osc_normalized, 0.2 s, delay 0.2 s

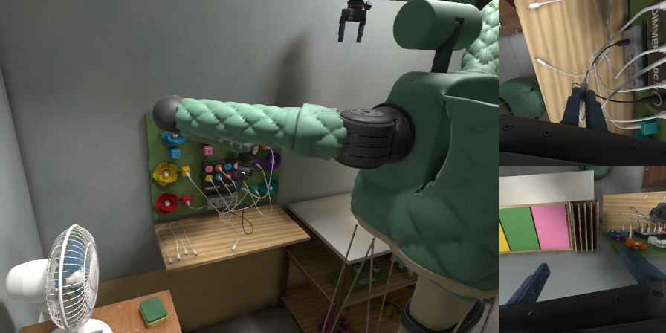R 660 -338 883, 0 0 -100, 0 100 0, 110. L 734 166 229, 9 13 -99, 84 -55 0, 10. Base. Camera -402 910 906, 76 -53 -38, -56 -83 5

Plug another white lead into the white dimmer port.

[0.000, 0.000, 0.000, 0.000, 0.000, 0.000, -1.00, 0.080, -0.101, 0.109, 0.099, -0.141, -0.412, 1.00, 0.000, 0.000, 0.000]
